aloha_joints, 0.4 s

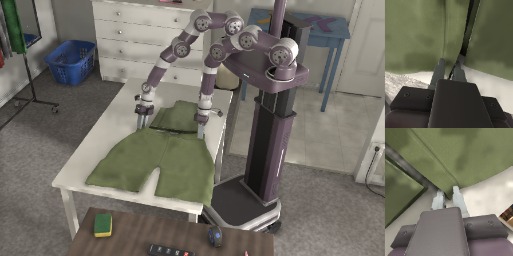R joints 20 83 48 19 40 20 -164, 524 -305 27, 30 13 -94, 91 26 33, 20. L joints -60 79 33 63 -60 19 74, 286 -76 28, 21 19 -96, -68 -67 -28, 20. Torso joints 924. Base. Camera 1214 1272 1264, -44 -68 -59, -85 52 3
[-1.044, 1.374, 0.569, 1.095, -1.056, 0.326, 1.290, 0.21, 0.350, 1.446, 0.844, 0.324, 0.706, 0.357, -2.856, 0.21, 0.924, 0.000, 0.000, 0.000]

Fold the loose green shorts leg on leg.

[-1.020, 1.319, 0.494, 1.249, -1.064, 0.236, 1.281, 0.28, 0.347, 1.330, 0.830, 0.482, 0.509, 0.350, -2.669, 0.28, 0.924, 0.000, 0.000, 0.000]
